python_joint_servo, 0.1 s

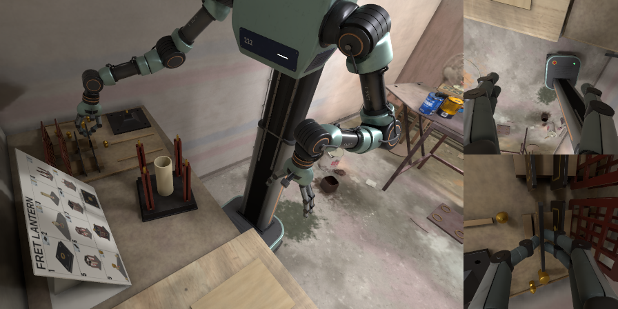R joints 21 31 52 30 -60 -4, 548 -533 930, 28 -8 -96, 92 -25 30, 2, tips 0 -9 145, 12 10 146, -12 10 146. L joints -26 26 137 25 -107 110, 270 286 1055, 0 0 -100, 0 -100 0, 126, tips 0 75 145, 12 -74 147, -12 -74 147. Torso joints 945. Base. Camera 804 472 1669, -58 -47 -67, -70 71 11
right.servo_j([0.369, 0.536, 0.905, 0.525, -1.056, -0.072])
right.gripper.move(0.002)
right.move_thumb(0.000, -0.009, 0.145)
right.move_index(0.012, 0.010, 0.146)
right.move_middle(-0.012, 0.010, 0.146)
left.servo_j([-0.447, 0.461, 2.393, 0.434, -1.874, 1.917])
left.gripper.move(0.126)
left.move_thumb(0.000, 0.075, 0.145)
left.move_index(0.012, -0.074, 0.147)
left.move_middle(-0.012, -0.074, 0.147)
torso.move(0.945)
base.move(0.000, 0.000, 0.000)

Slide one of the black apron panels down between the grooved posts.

right.servo_j([0.256, 0.592, 1.178, 0.550, -1.208, 0.112])
right.gripper.move(0.000)
right.move_thumb(0.000, -0.001, 0.141)
right.move_index(0.012, 0.005, 0.144)
right.move_middle(-0.012, 0.004, 0.144)
left.servo_j([-0.448, 0.463, 2.393, 0.435, -1.872, 1.918])
